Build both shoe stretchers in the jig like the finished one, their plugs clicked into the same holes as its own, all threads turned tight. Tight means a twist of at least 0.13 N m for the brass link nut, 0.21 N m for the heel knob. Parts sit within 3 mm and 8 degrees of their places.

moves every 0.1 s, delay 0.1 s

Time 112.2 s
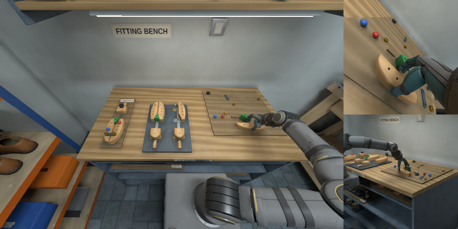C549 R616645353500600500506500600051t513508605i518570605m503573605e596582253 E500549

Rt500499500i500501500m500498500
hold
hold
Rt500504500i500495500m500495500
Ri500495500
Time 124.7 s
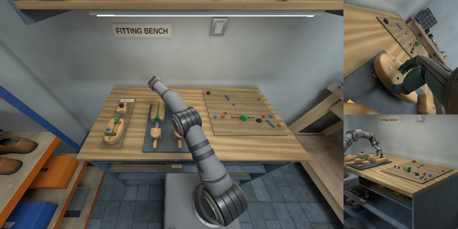C549 R505639384501600497600499498039t513512604i517564605m503564605e512583313 E500549

Rt500499500i500502500m500502500
Rt500499500i500503500m500503500
Rt500496500i500506500m500505500
Rm500505500
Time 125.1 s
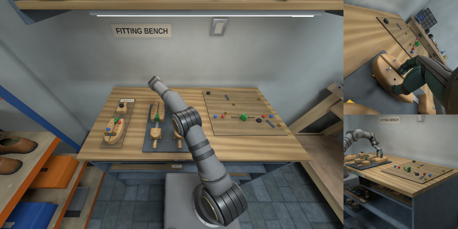C549 R505639384501600497600499498043t513510604i518566605m503567605e512583313 E500549

hold
Rt500499500
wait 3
R501498500
R501495500
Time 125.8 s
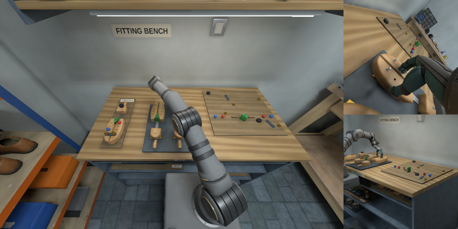C549 R505639384501600497600499498051t512507604i518571605m503571605e512583313 E500549

R501492500
R501488500
R501485500
R501484500
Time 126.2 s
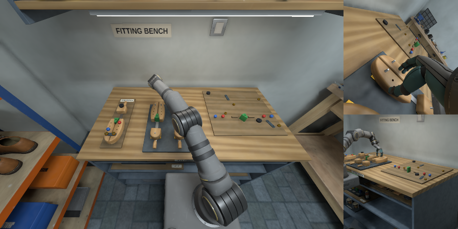C549 R505636384501600497600499498051t512507604i518571605m503571605e512583313 E500549

R500488500
R501493500
hold
hold
